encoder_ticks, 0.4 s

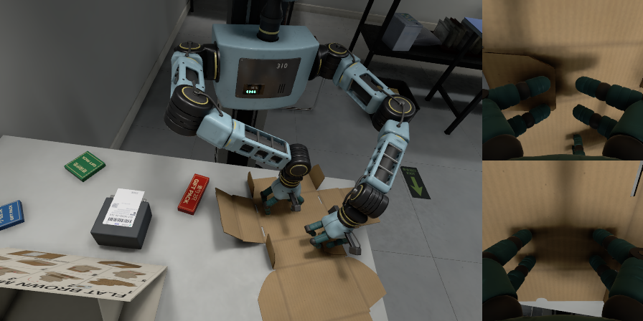R joints 100 11 -114 94 -81 67 -12, 426 6 15, 0 0 -100, 1 -100 0, 69, tips 19 -43 129, 19 42 129, -19 42 129, -19 -43 129. L joints 86 25 -98 69 -78 69 -49, 566 84 19, 0 -27 -96, 2 -96 27, 24, tips 19 20 109, 19 -20 109, -19 -22 110, -19 19 109. Torso joints 602. Base. Camera 854 -293 770, -62 21 -75, 20 97 11
3189,2178,748,3116,1129,2815,1907,69,19,-43,129,19,42,129,-19,42,129,-19,-43,129,3022,2338,933,2827,1161,2829,1489,24,19,20,109,19,-20,109,-19,-22,110,-19,19,109,602,0,0,2048

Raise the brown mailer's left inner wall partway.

3176,2173,738,3109,1119,2803,1906,68,19,-43,128,19,41,130,-19,41,130,-19,-42,129,3100,2511,965,2998,1185,2910,1501,23,19,20,109,19,-20,109,-19,-20,109,-19,20,109,601,0,0,2048
